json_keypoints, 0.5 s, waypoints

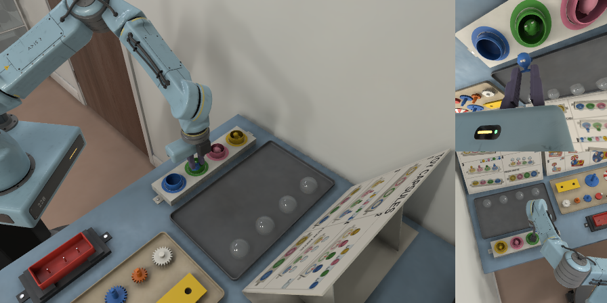R 587 86 90, 3 1 -100, 71 70 3, 17. Base. Camera 755 -503 742, -11 69 -71, 99 15 -1
{"arm": {"points": [583.2, 84.7, 210.4, 573.5, 73.0, 90.0, 599.7, 98.6, 90.9]}, "base": [0.0, 0.0, 0.000]}

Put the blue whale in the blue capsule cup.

{"arm": {"points": [517.2, 68.3, 207.7, 523.5, 44.4, 89.2, 541.3, 70.7, 89.1]}}
